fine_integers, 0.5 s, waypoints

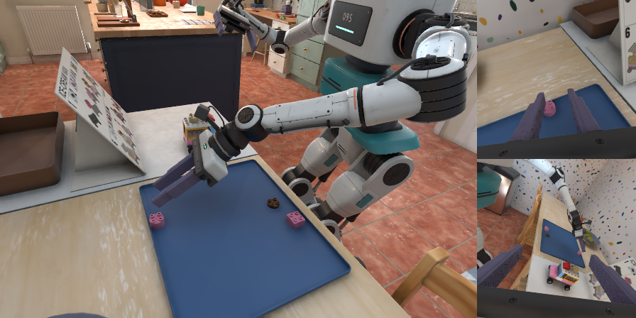R 426 -212 1033, 3 95 -31, 91 11 40, 128. L 703 326 818, 78 0 -63, 0 -100 0, 43. Camera 642 804 1233, -19 -80 -57, -98 20 5
42646,-21202,103292,-11744,-17936,-13183,12800,70275,32646,81833,-28315,74,-13598,4347

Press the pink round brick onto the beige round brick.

42653,-21202,103273,-11736,-17928,-13166,12800,71364,35120,81080,-28251,51,-13684,4347
